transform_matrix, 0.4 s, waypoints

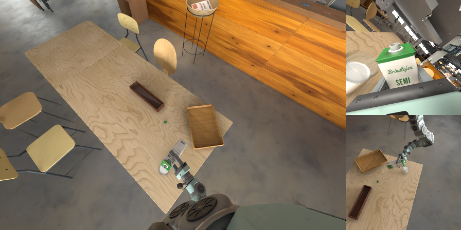R 312 -77 132, 98 -17 -14, 3 -51 86, 67. Base. Camera 258 -44 947, 26 -30 -92, -75 -66 0
matrix: 0.216 0.033 0.976 0.312 0.846 -0.506 -0.170 -0.077 0.488 0.862 -0.138 0.132; gripper: 0.067
base: 0.000 0.000 0.000

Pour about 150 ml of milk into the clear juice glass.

matrix: 0.217 0.038 0.975 0.312 0.690 -0.712 -0.126 -0.080 0.690 0.701 -0.180 0.164; gripper: 0.057
